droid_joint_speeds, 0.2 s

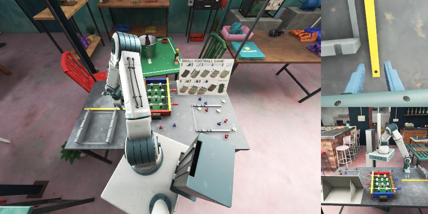R joints 59 53 28 112 -51 28 -17, 432 -278 47, 1 0 -100, 38 -92 0, 34. Torso joints 593. Base. Head -67 56. Camera -51 85 812, 22 -52 -83, -92 -39 0

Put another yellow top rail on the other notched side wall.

[-0.14, 0.18, -0.17, -0.08, -0.11, -0.17, 0.11, 0.69, 0.001, 0.000, 0.000, 0.00, 0.00, 0.00]
